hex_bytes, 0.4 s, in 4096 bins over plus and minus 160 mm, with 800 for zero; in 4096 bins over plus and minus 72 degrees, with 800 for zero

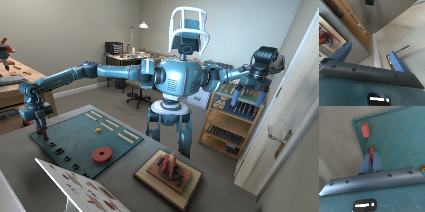R -535 497 604, -1 100 1, 55 0 84, 9. L 417 255 595, 0 100 0, 99 0 11, 110. Base. Camera 575, 5 46 89, 99 -10 0

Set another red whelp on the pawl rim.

4FC7D261880680166CFFF800800800800800800000800800800
